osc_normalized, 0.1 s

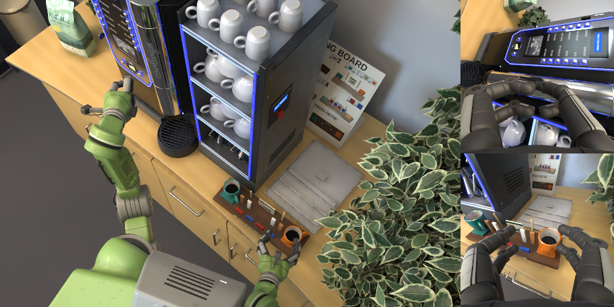R 403 -74 149, 90 14 -42, 15 -99 1, 68, tips 19 -42 146, 18 42 146, -18 42 147, -18 -42 146. L 486 479 521, 80 43 -41, 40 11 91, 0, tips 0 0 147, 18 -11 108, -18 -11 108, -18 11 108. Base. Camera 13 -123 1493, 39 23 -89, 47 -88 -2

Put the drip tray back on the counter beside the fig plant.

[0.032, 0.134, 0.012, -0.001, 0.003, -0.011, -0.09, 0.000, 0.000, 0.000, 0.000, 0.000, 0.000, 0.000, 0.000, 0.000, 0.000, 0.000, 0.000, 0.002, 0.000, -0.001, 0.000, 0.000, 0.000, 1.00, 0.000, 0.000, 0.000, 0.000, 0.000, 0.000, 0.000, 0.000, 0.000, 0.000, 0.000, 0.000, 0.000, 0.000, 0.000]
